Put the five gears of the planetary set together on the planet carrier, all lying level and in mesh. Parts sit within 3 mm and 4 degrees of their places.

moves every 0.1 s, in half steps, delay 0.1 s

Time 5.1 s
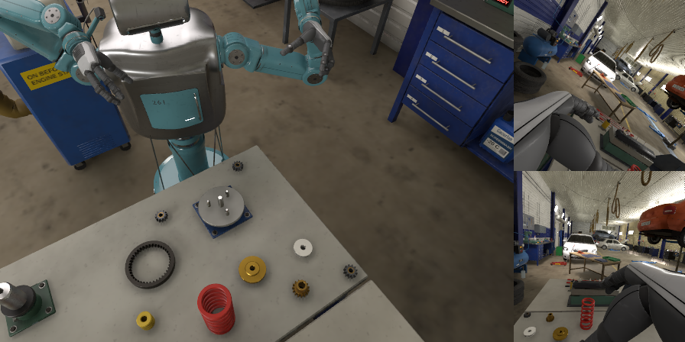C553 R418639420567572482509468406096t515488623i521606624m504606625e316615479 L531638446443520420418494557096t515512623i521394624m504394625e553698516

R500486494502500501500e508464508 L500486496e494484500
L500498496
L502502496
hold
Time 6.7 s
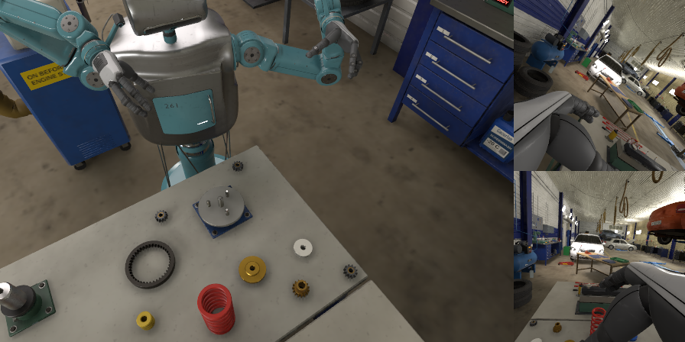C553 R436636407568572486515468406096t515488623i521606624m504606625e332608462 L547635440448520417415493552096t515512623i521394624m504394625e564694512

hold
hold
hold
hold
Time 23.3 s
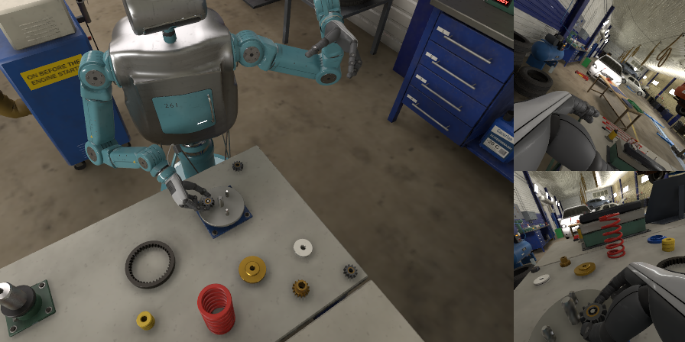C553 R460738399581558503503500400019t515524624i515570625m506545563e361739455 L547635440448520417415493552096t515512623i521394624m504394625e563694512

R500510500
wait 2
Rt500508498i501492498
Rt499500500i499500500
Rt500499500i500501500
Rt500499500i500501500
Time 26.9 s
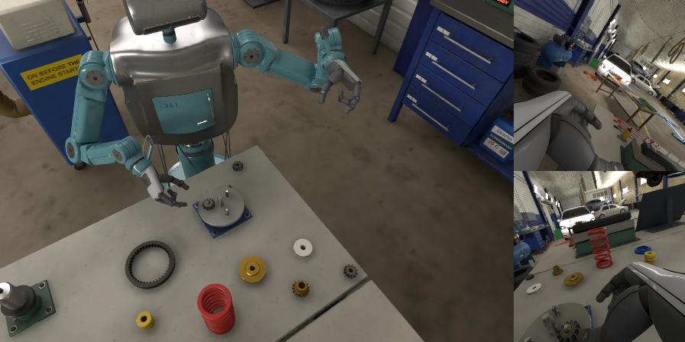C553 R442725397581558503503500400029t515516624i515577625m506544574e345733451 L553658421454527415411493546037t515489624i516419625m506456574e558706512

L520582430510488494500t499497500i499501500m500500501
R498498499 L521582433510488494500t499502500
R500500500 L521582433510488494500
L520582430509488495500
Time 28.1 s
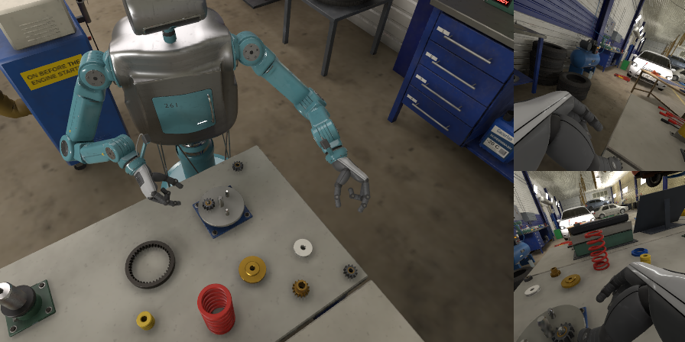C553 R439724397581558503503500400029t515516624i515577625m506544574e342731451 L566712376480550416402497522030t515484624i515423625m506456574e548718489

L520584432508490497500
L518580435506490496500
L514576443504492497500
L509564453504494497500
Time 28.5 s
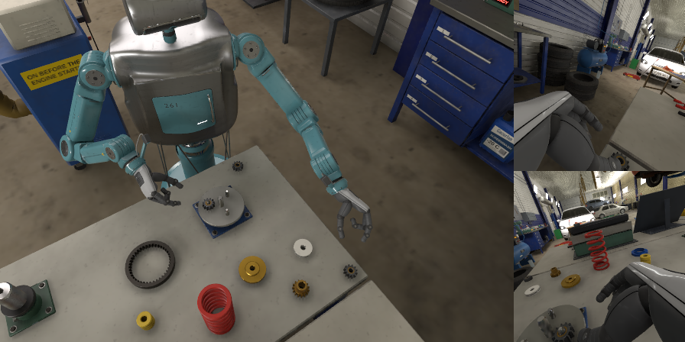C553 R439724397581558503503500400029t515516624i515577625m506544574e342731451 L570731362487556418401499516030t515484624i515423625m506456574e540721476

L507546468503496499500
L504526482
hold
hold
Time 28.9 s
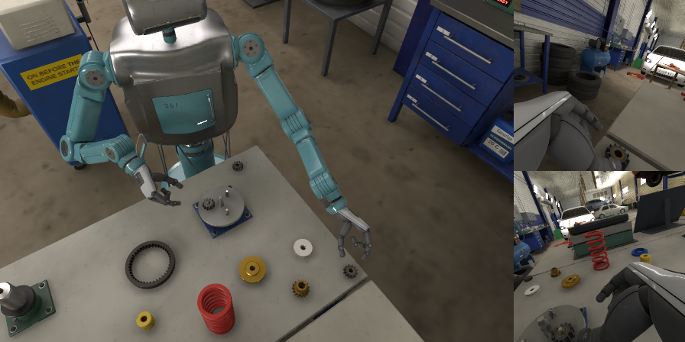C553 R439723397581558503503500400029t515516624i515577625m506544574e342731451 L571741355489558419401500513030t515484624i515423625m506456574e534720468

L502500501
hold
L501502498
L497514492
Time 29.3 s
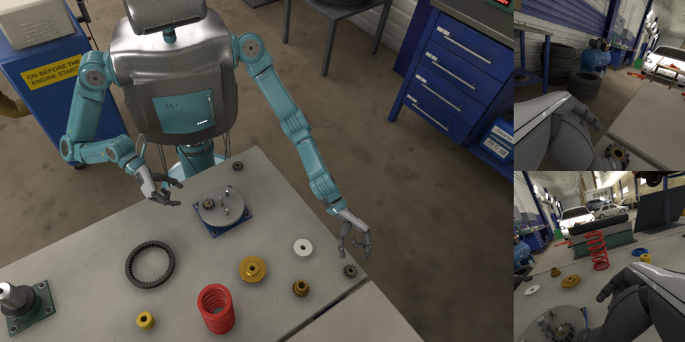C553 R439724397581558503503500400029t515516624i515577625m506544574e342731451 L571741355490557419401500513030t515484624i515423625m506456574e534720468

L495526482
L494534475
L496532471
L496524476
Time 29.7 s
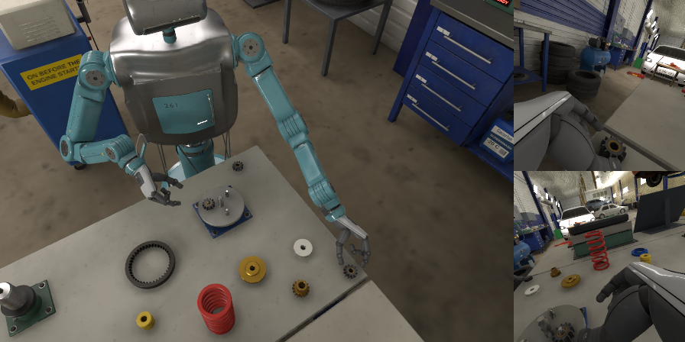C553 R439724397581558503503500400029t515516624i515577625m506544574e342731451 L570747351489557419401500513030t515484624i515423625m506456574e532720464

L497516483
L500510491
hold
hold
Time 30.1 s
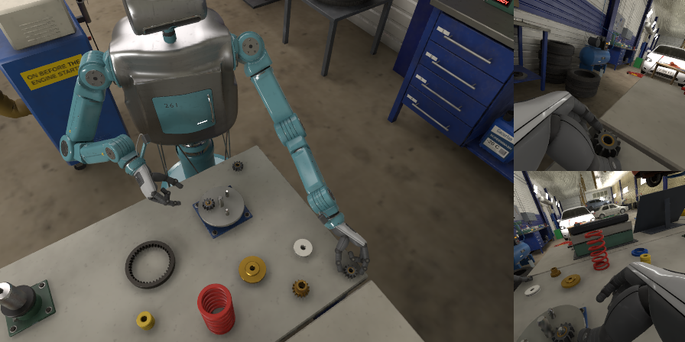C553 R439724397581558503503500400029t515516624i515577625m506544574e342731451 L570750347490557419401500513030t515484624i515423625m506456574e529718459

hold
Lt500495500i500505500
hold
Lt500495500i500505500
Lt500496500i500505500
Lt500496500
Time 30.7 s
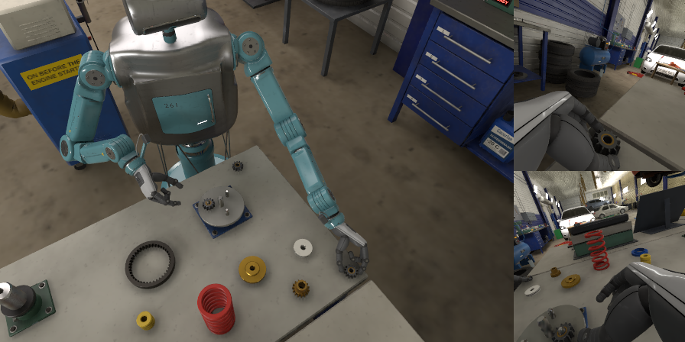C553 R439724397581558503503500400029t515516624i515577625m506544574e342731451 L570750347490557419401500513023t515480624i515427625m506456574e529718459

Lt501500500i500501500
Lt501495499i501506499m500500499
Lt501488498i502512498m500500497
Lt501484496i502516496
Lm500500497
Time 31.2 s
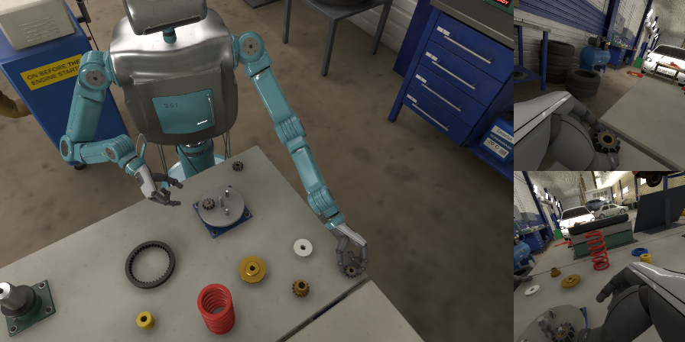C553 R439724397581558503503500400029t515516624i515577625m506544574e342731451 L570750347490557419401500513020t516478624i516430625m506456572e529718459

L498490499t500489498i500510498m500500497
L497472501t500493499i500507499m500500497e515496510
L486452511500506500500m500500497e527502526
L463442526500516500500t501492499m500500497
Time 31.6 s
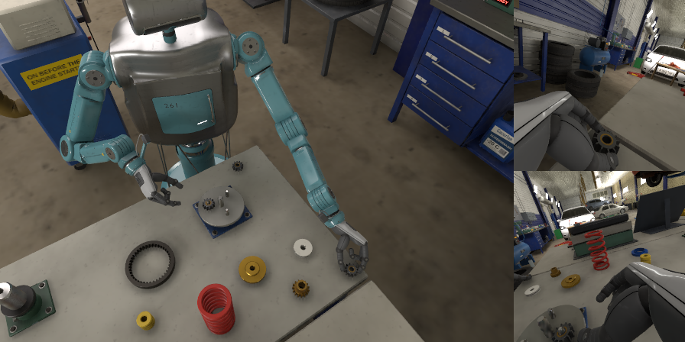C553 R439724397581558503503500400029t515516624i515577625m506544574e342731451 L570746348489557419401500513020t515477624i515430625m506456569e530717460

L441444540500524500500t501490499i501510498m500500497
L427454549500530500500t501488498i501512497m500500497
L418464554500534500500t502486497i502514497m500500497
L416472555500536500500t502485496i502516496
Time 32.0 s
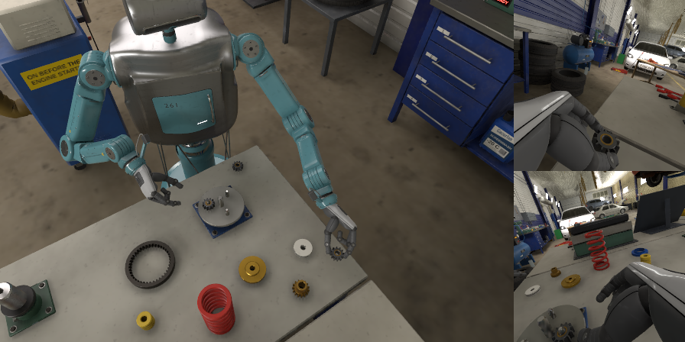C553 R439724397581558503503500400029t515516624i515577625m506544574e342731451 L556736357475558422405500530019t515477624i515430625m506456565e537721472

L419476552499538502500t502483496i503517496m500499498
L425480550499540502500t502482495i503518495e545480555
L428482548500540500500e545472549
L428486548500540500500i502518495e540470541
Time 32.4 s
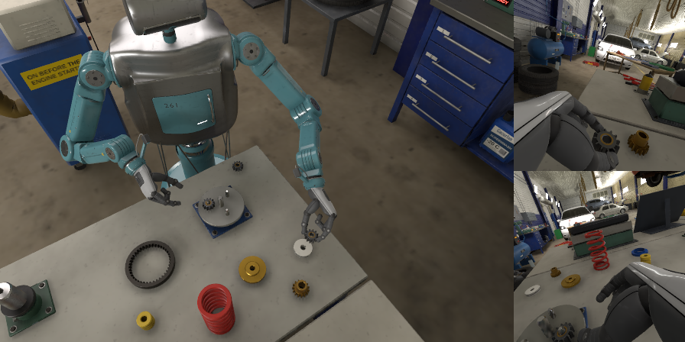C553 R439724397581558503503500400029t515516624i515577625m506544574e342731451 L539731368455557432416500555019t515476624i516430625m506455563e545720485

L429486546500538500500e536468535
L430486544499538502500e533466529
L430486544499538502500
L430488544500538500500
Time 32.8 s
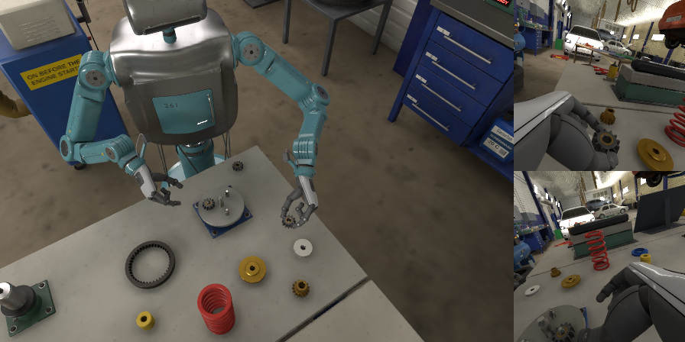C553 R439723397581558503503500400029t515516624i515577625m506544574e342731451 L523728378438557446435500576019t515476624i516430625m506455563e552714493

L428490543502540501500
L425490544501540503500
L424490548499538502500
L419490548498538499500
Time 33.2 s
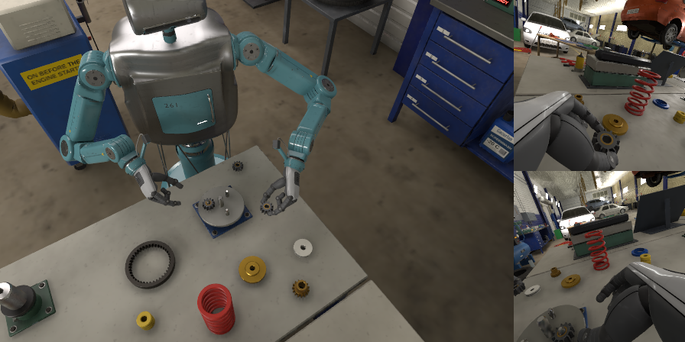C553 R439724397581558503503500400029t515516624i515577625m506544574e342731451 L506727389426557466458500591019t515476624i516430625m506455563e557707496

L416494550500536500500
L413498551500536500500
L416502550500532500500
L422510547501526503500
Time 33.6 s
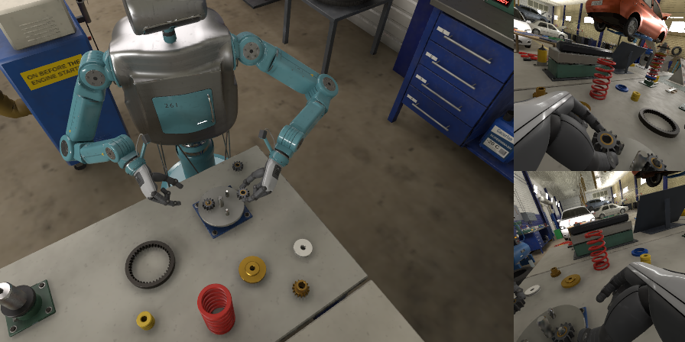C553 R439724397581558503503500400029t515516624i515577625m506544574e342731451 L488726401420558486483500599019t515476624i516430625m506455563e558706495

L440520538501518503500
L463526522500512500500
L484520510
L496510503500502500500
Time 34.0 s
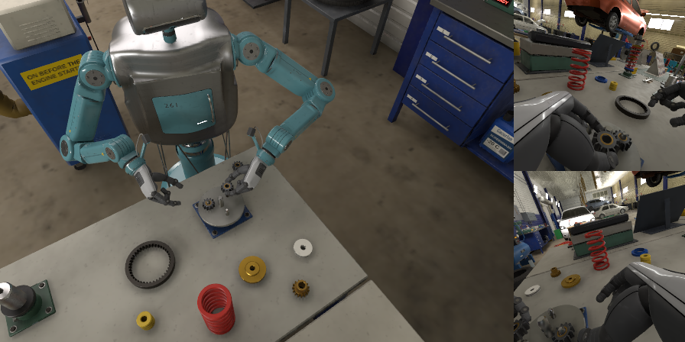C553 R439724397581558503503500400029t515516624i515577625m506544574e342731451 L477730408418558496495500600019t515476624i516430625m506455563e556709495

hold
hold
hold
L499504502502496496500
L497510501503494495500
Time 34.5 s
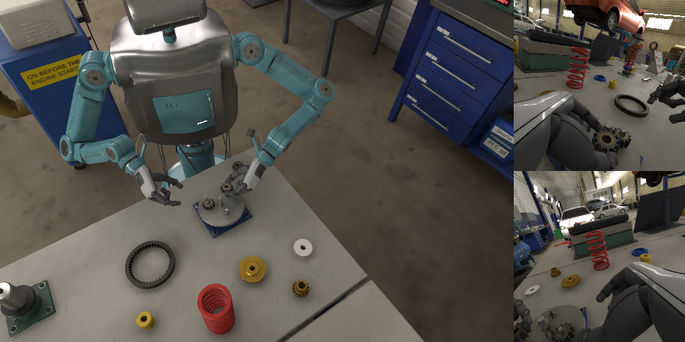C553 R439724397581558503503500400029t515516624i515577625m506544574e342731451 L477731408418557496496500600019t515476624i516430625m506455563e556710495

L497516501503494495500
L500518500
L500518500
L500520500
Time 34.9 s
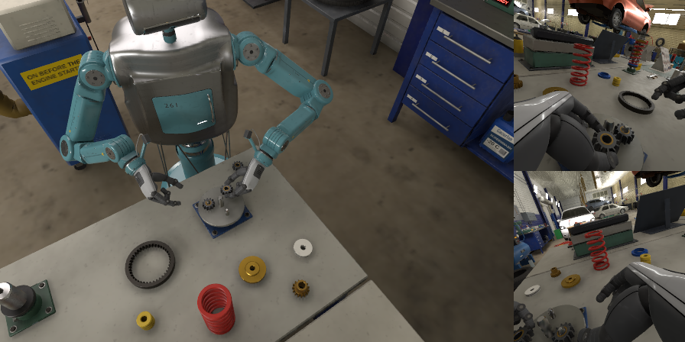C553 R439724397581558503503500400029t515516624i515577625m506544574e342731451 L477734408420560494492499600019t515476624i516430625m506455563e554711495

L500520500
L500520500t503483496
L500518500
L500516500
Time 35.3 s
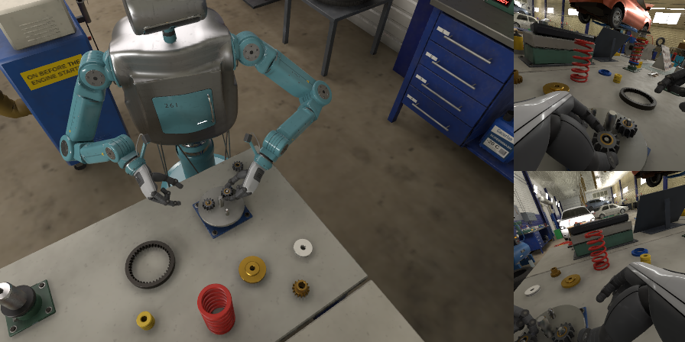C553 R439724397581558503503500400029t515516624i515577625m506544574e342731451 L477738408420560494492499600019t515476624i516430625m506455563e553713496

L500510500
hold
hold
Lt501491498i501509498
Lt499500500i500501500
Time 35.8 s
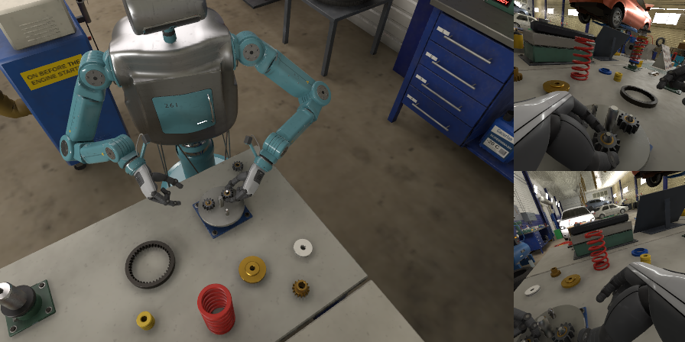C553 R439723397581558503503500400029t515516624i515577625m506544574e342731451 L477740408420560494492499600019t516477624i516431625m506455563e553713496

Lt500501500i500499500
Lt500501500i500498500
Lt501501500i500498500
Lt500502500i500498500
Lt500505500i500495500m500501504
Lm500501506
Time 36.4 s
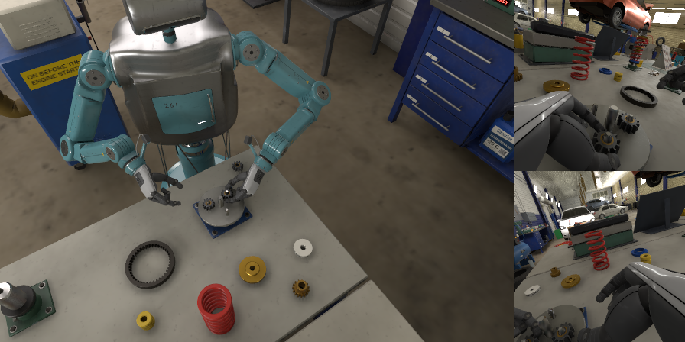C553 R439724397581558503503500400029t515516624i515577625m506544574e342731451 L477740408420560494492499600024t516480624i516427625m506455563e553713496

Lm500500506
Lt499501500i499499500m500500506
Lm500500505
Lm500501504
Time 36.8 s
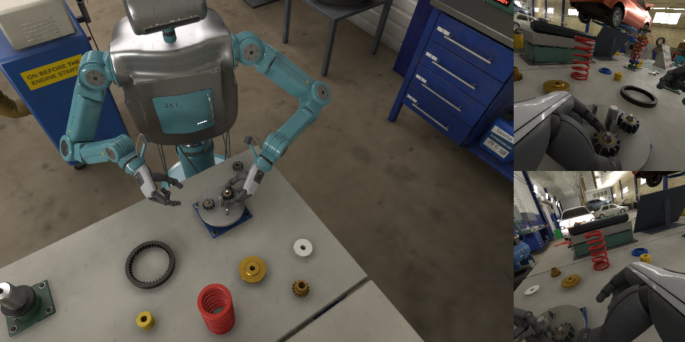C553 R439724397581558503503500400029t515516624i515577625m506544574e342731451 L477740408420560494492499600029t516484624i516423625m506456570e553713496

hold
hold
L508484502m500500501
L519466507500502500500
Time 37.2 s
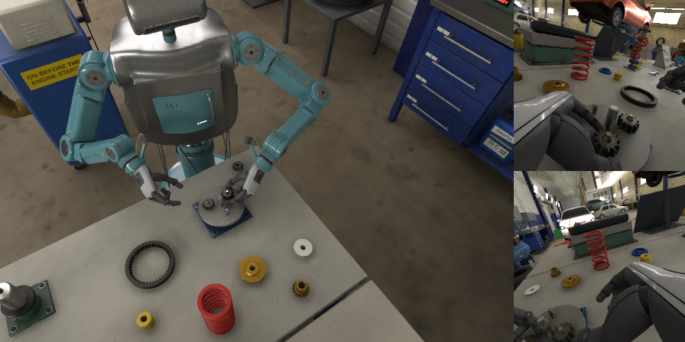C553 R439724397581558503503500400029t515516624i515577625m506544574e342731451 L477740408420560494492499600029t515484624i515423625m506457574e553713496

L529462527499504497500
L534468550498508495500
L535482575500512491500
L533496587500514491500
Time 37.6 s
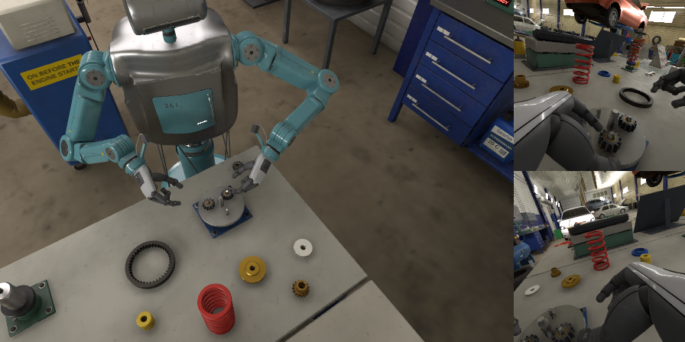C553 R439723397581558503503500400029t515516624i515577625m506544574e342731451 L483733416422563497496500600029t515484624i515423625m506457574e559704501

L531506593500514491500
L527514591501514489500
L522518584501512489500
L515522570499510493500
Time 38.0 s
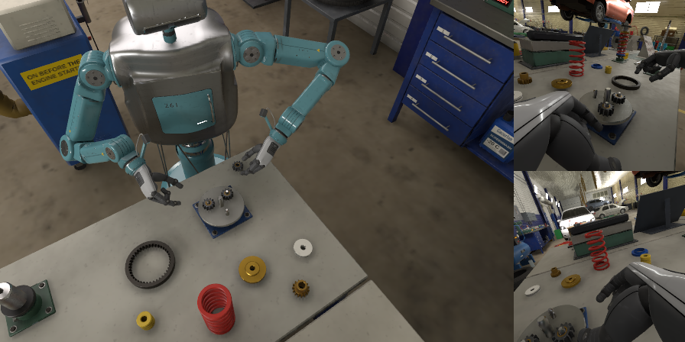C553 R439723397581558503503500400029t515516624i515577625m506544574e342731451 L490735435427569504506500600029t515484624i515423625m506457574e567683513

L504526546500508496500
L497526525
hold
L498504504
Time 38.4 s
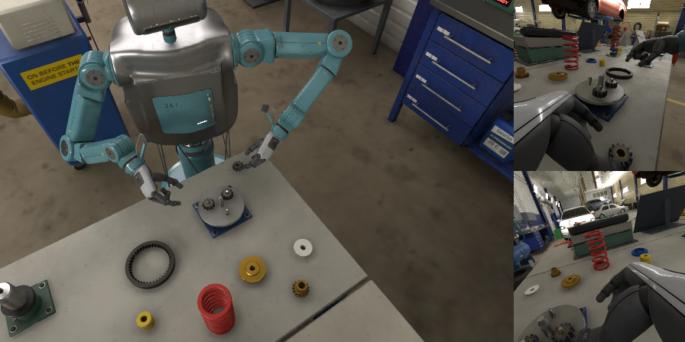C553 R439724397581558503503500400029t515516624i515577625m506544574e342731451 L491740444430571507510500600029t515484624i515423625m506457574e567674515

hold
hold
hold
L491514500
L479530501
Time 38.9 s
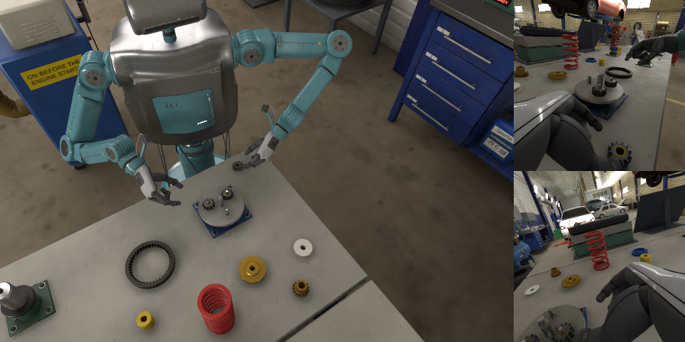C553 R439723397581558503503500400029t515516624i515577625m506544574e342731451 L491740444430571507510500599029t515484624i515423625m506457574e567674516

L474538503
L474538503
L479530501
L484520501
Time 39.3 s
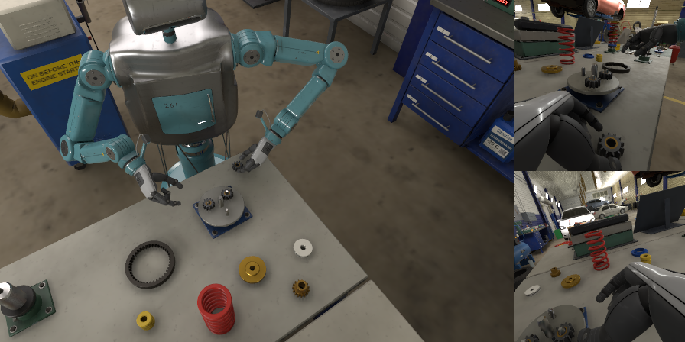C553 R439724397581558503503500400029t515516624i515577625m506544574e342731451 L485748445429570507510500599029t515484624i515423625m506457574e566685516

L493512501
hold
L500500500
hold
hold
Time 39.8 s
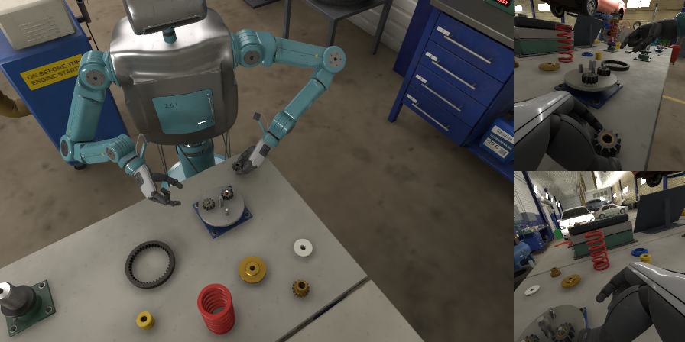C553 R439723397581558503503500400029t515516624i515577625m506544574e342731451 L484750445430571507510500599029t515484624i515423625m506457574e565689516

Lt500495500i500505500
hold
Lt500495500i500505500
Lt500496500i500505500
Lt500501500i500505500
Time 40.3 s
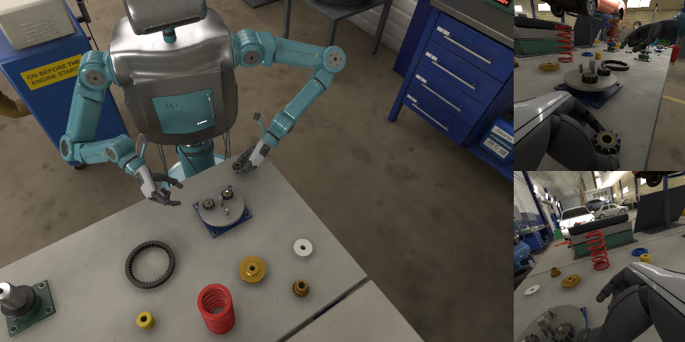C553 R439724397581558503503500400029t515516624i515577625m506544574e342731451 L484750445430571507510500599023t515480624i515427626m506457574e565689516

Lt500497499
Lt501491498i501509498m500500498
Lt501484497i502513497m500500497
L500490500t501484497i502515496m500500497
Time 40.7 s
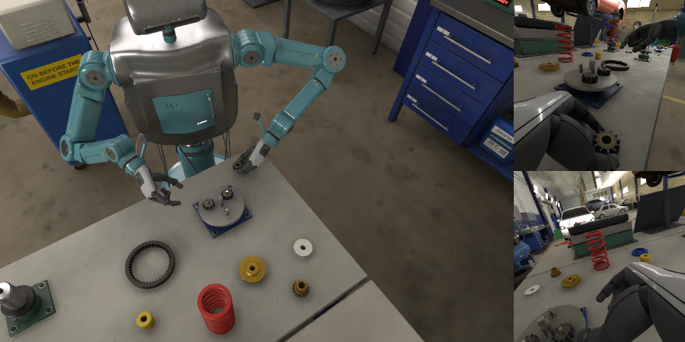C553 R439724397581558503503500400029t515516624i515577625m506544574e342731451 L484750445430571507510500599020t515478624i515430625m506457573e565689516

L498472499t501486498i502513497m500500497
L498448490500498500500t501492499i501508498m500500497
L498430472500496500500m500500497
L495422451500496500500t501491498m500500497e504498478
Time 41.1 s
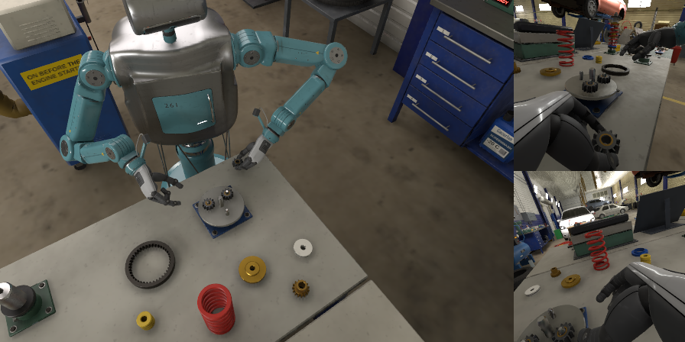C553 R439723397581558503503500400029t515516624i515577625m506544574e342731451 L484742444430571507509500600019t515478624i516430625m506457569e565686516

L493426432500494500500t502489498i501511498m500500497e497528465
L491434418500494500500t502487497i501513497m500500497e489558450
L491446409500492500500t502485497i502514497m500500497e478574434
L490460402499492502500t502483496i502516496e472574420
